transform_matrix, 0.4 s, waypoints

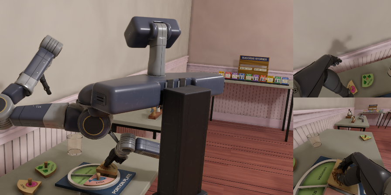R 384 -63 80, 51 32 -80, 49 -87 -3, 9, tips 15 33 125, 25 57 126, 6 57 125, -10 43 56, -22 42 51. L 495 230 434, 20 -26 -94, -80 -60 0, 96, tips 15 12 123, 21 -106 124, 4 -106 125, -13 -107 122, -28 -104 102. Base. Camera -729 762 716, 71 -67 -22, -68 -73 5
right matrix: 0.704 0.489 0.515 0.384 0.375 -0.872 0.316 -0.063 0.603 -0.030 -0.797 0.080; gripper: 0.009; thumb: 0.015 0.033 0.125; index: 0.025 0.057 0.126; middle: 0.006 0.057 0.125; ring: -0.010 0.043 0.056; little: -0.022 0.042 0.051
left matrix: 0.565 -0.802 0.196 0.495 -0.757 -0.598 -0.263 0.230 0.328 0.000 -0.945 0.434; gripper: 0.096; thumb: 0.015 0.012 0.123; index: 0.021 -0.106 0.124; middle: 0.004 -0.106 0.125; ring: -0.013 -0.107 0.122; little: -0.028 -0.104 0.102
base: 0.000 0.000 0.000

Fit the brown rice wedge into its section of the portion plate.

right matrix: 0.708 0.472 0.526 0.385 0.364 -0.882 0.301 -0.062 0.605 -0.022 -0.796 0.069; gripper: 0.000; thumb: 0.019 0.049 0.120; index: 0.022 0.047 0.123; middle: 0.006 0.051 0.123; ring: -0.010 0.043 0.055
